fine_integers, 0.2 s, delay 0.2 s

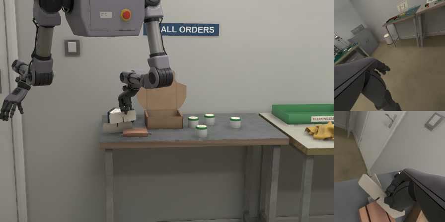R 350 -273 127, -2 -2 -100, 99 16 -2, 0, tips 15 40 124, 21 53 126, 5 52 125, -11 49 122, -29 49 110. L 478 280 151, 13 1 -99, 44 -90 4, 96, tips 15 12 123, 26 -105 124, 5 -106 125, -16 -106 122, -40 -102 103. Base. Camera -1765 835 671, 82 -53 -22, -54 -84 1
35021,-27315,12736,20409,23875,-442,0,1496,4023,12356,2093,5308,12558,500,5159,12464,-1095,4931,12197,-2851,4921,10967,47776,28007,15115,30387,7029,2032,9600,1501,1201,12308,2592,-10544,12443,500,-10620,12530,-1612,-10638,12166,-3973,-10204,10317,0,0,0

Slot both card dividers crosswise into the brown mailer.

37707,-26555,12716,14627,27855,-753,0,1952,7114,10721,1896,3235,11552,500,4341,12047,-1007,4380,11942,-2834,4920,10966,47768,28016,15099,30391,7037,2032,9600,1500,1195,12310,2592,-10540,12445,500,-10616,12531,-1612,-10642,12165,-3972,-10202,10318,3,-6,-1
